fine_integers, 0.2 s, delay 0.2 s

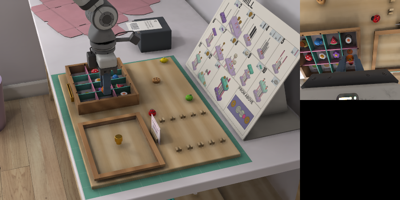R 529 56 66, -1 0 -100, -3 -100 0, 24. Base. Camera 281 -1076 795, 26 79 -56, 95 -32 -1
52894,5644,6631,31412,-409,-193,2374,0,0,0

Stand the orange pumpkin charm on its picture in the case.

52896,5722,6402,31381,-414,-206,1884,-7,0,0
